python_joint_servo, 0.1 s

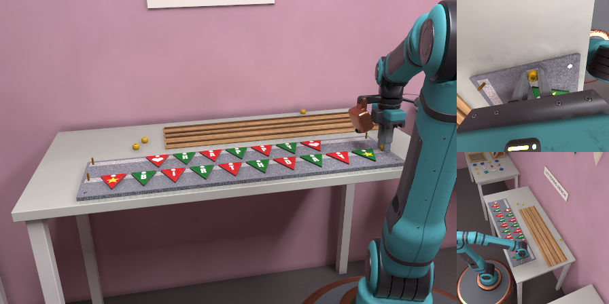R joints 33 -23 134 0 69 -111, 345 -187 28, 0 0 -100, -98 22 0, 20. Camera -554 694 499, 86 -36 -38, -39 -92 -3
arm.servo_j([0.584, -0.399, 2.336, 0.002, 1.205, -1.936])
arm.gripper.move(0.020)

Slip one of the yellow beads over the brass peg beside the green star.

arm.servo_j([0.584, -0.398, 2.337, 0.002, 1.205, -1.936])
arm.gripper.move(0.036)
